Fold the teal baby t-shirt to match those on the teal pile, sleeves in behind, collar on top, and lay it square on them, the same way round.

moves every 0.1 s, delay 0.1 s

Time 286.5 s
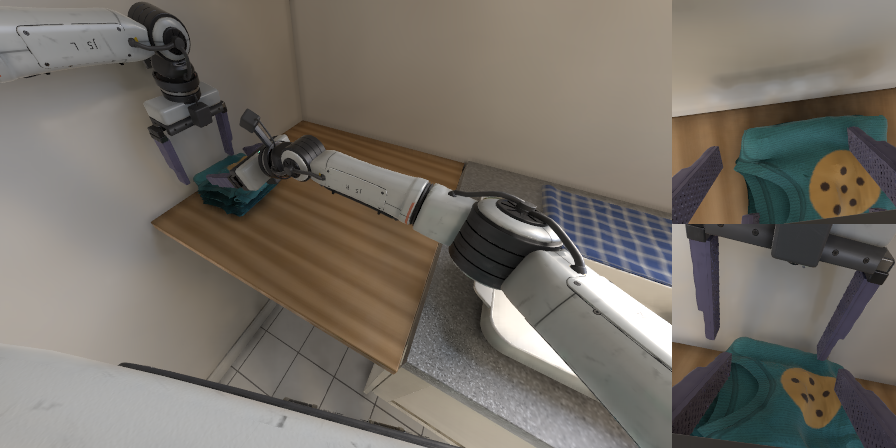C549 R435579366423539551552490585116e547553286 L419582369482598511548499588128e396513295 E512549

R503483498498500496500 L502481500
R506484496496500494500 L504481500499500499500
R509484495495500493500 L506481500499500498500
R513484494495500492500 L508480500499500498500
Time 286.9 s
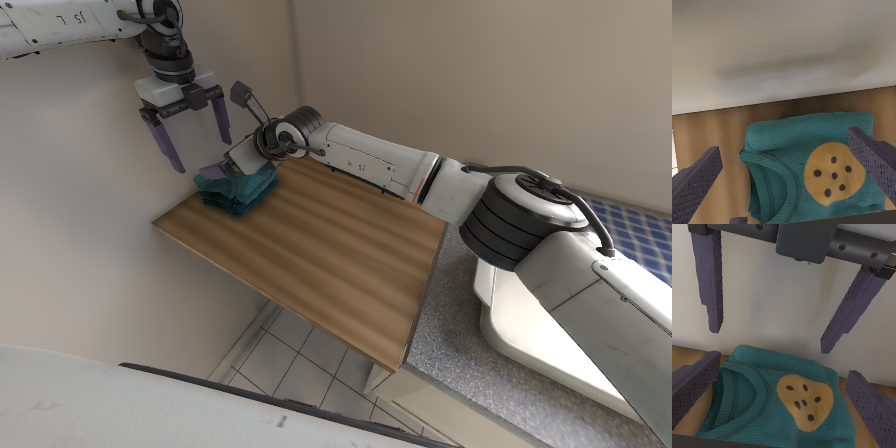C549 R437572365426546549551491585128e548545288 L421575369484598510548499588128e398511295 E512549

R515483493494500492500 L510480499
R516483492494500492500 L512480499499500499500
R517485491495499492500 L513481500499500499500
R517486491496499493500 L513482500499500499500
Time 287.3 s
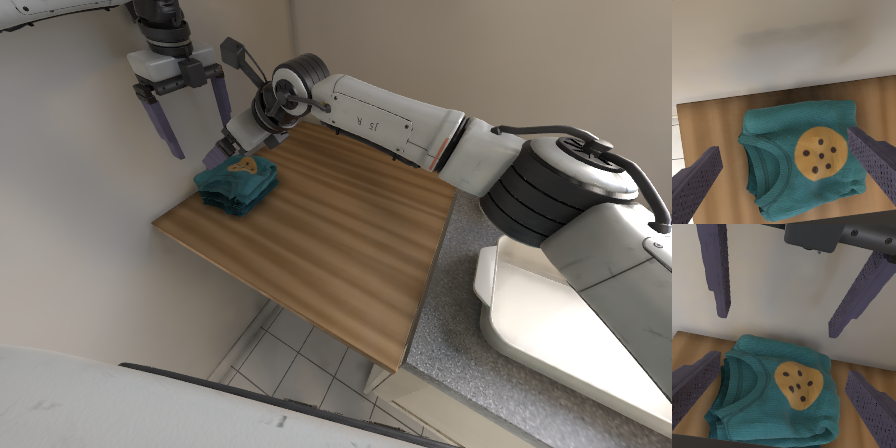C549 R445564361434560544550492586128e551534288 L426564369486599508548499588128e402507297 E512549

R517486492496500494500 L513483499499500499500
R516488492496500494500 L512485499500500499500
R514489493497500495500 L510487500500500499500
R511491494497500496500 L508490500
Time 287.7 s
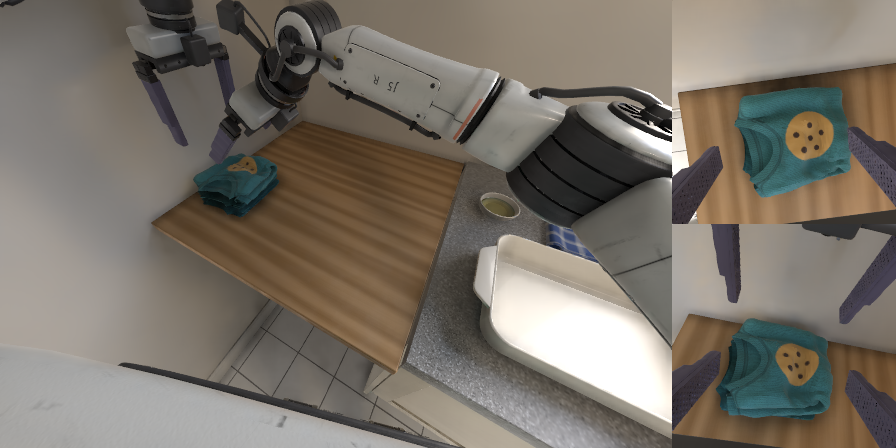C549 R452558357439568540549492587128e554527288 L432557369487599508548499588128e406504298 E512549

R509494496498500497500 L507492500499500499500
R505497498499500498500
hold
R499500500
